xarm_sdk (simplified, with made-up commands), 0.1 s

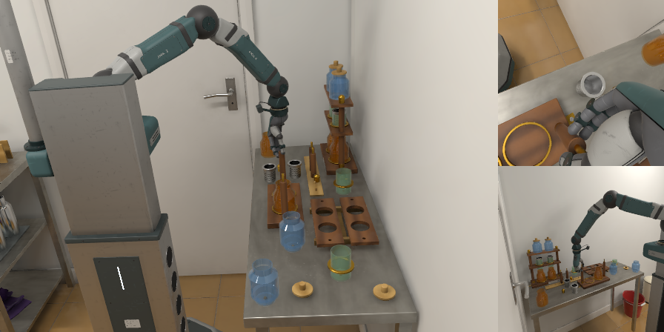R 337 -466 158, -55 -24 -80, 73 32 -60, 24, tips 16 28 124, 24 63 125, 6 70 125. Base. Camera -1188 -505 847, 90 9 -43, 6 -99 -9
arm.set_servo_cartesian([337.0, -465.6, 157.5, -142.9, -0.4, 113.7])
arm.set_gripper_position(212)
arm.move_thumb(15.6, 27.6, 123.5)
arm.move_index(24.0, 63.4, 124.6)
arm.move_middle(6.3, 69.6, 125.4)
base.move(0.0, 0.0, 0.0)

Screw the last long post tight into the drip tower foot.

arm.set_servo_cartesian([336.8, -468.2, 156.4, -142.9, 0.1, 86.7])
arm.set_gripper_position(82)
arm.move_thumb(15.7, 39.2, 120.8)
arm.move_index(23.0, 57.9, 123.0)
arm.move_middle(5.8, 58.8, 121.6)
